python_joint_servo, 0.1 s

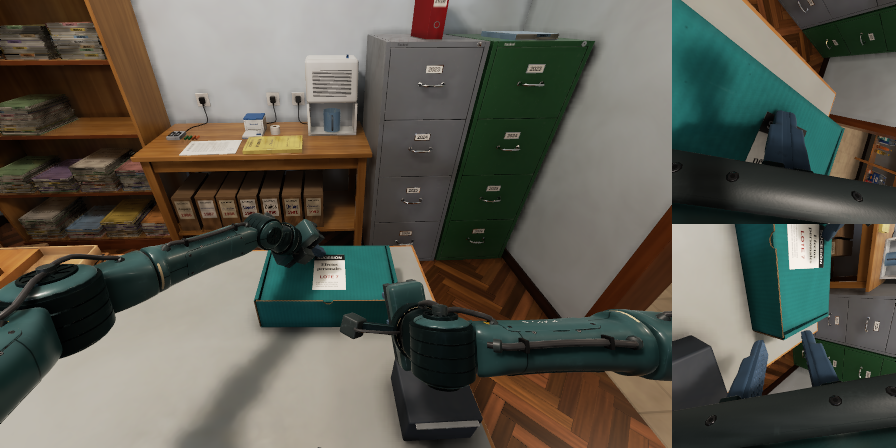R joints 63 42 -88 133 15 -90 -8, 438 -117 180, 76 2 -65, 65 13 75, 37. L joints 72 15 -89 54 85 -32 -124, 676 9 111, 50 -51 -70, 15 -75 64, 0. Torso joints 471. Base. Head -3 36. Camera 115 -4 595, 81 -4 -58, -5 -100 0
right.servo_j([1.092, 0.733, -1.534, 2.326, 0.261, -1.578, -0.148])
right.gripper.move(0.037)
left.servo_j([1.252, 0.256, -1.560, 0.940, 1.476, -0.550, -2.164])
left.gripper.move(0.000)
torso.move(0.471)
base.move(0.000, 0.000, 0.000)
head.move(-0.050, 0.620)

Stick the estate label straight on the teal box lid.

right.servo_j([1.156, 0.914, -1.461, 2.370, 0.540, -1.478, -0.313])
right.gripper.move(0.042)
left.servo_j([1.279, 0.254, -1.569, 0.971, 1.445, -0.576, -2.103])
